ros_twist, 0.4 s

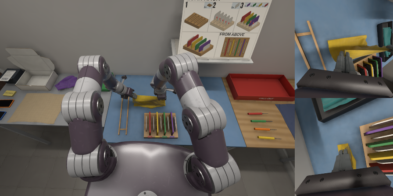R 499 -70 942, 22 -25 -94, -97 -2 -22, 2. L 512 136 906, 21 -50 -84, -31 -85 42, 6. Base. Head 5 57. Camera 13 6 1678, 54 4 -84, 8 -100 0

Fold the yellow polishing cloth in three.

right_twist: {linear: {x: -0.036, y: 0.000, z: -0.058}, angular: {x: 0.01, y: 0.09, z: 0.00}}
right_gripper: {position: 0.001}
left_twist: {linear: {x: -0.025, y: -0.001, z: -0.053}, angular: {x: 0.01, y: 0.08, z: -0.02}}
left_gripper: {position: 0.000}
cmd_vel: {linear: {x: 0.000, y: 0.000}, angular: {z: 0.000}}
head: {pan: 0.00, tilt: 0.00}
